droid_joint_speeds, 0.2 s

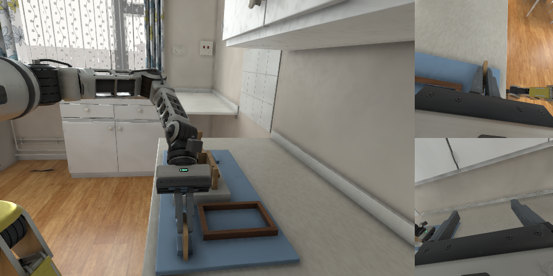R joints 1 52 64 121 -84 76 -10, 364 -437 376, 94 33 -7, 33 -94 -3, 110. L joints 91 45 -110 108 -69 24 -33, 450 30 68, 17 -75 -64, -97 -22 0, 7. Torso joints 428. Base. Camera 505 -344 370, -5 95 -31, 100 7 5

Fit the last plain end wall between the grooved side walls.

[0.00, 0.00, 0.00, 0.00, 0.00, 0.00, 0.00, 0.00, 0.11, 0.03, 0.03, 0.06, 0.02, 0.08, 0.08, 1.00, 0.000, 0.000, 0.000, 0.00]
